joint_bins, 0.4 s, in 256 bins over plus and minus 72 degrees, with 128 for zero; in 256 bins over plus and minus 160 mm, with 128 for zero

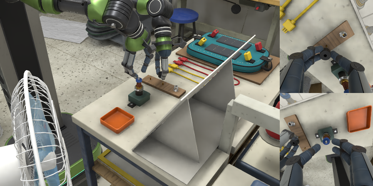R joints -26 40 48 37 -69 112, 635 116 127, 0 0 -100, -7 -100 0, 27, tips 0 -23 145, 12 21 147, -12 21 147. L joints 7 19 70 30 -61 129, 639 236 64, 1 -1 -100, 81 -59 1, 17, tips 0 17 145, 12 -16 146, -12 -18 146. Torso joints 790. Base. Camera 1241 -461 647, -58 56 -59, 70 72 -1

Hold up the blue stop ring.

128 130 118 130 135 124 56 128 128 128 128 128 128 128 128 128 128 130 118 130 135 124 4 128 132 129 128 125 130 128 124 130 128 128 128 128
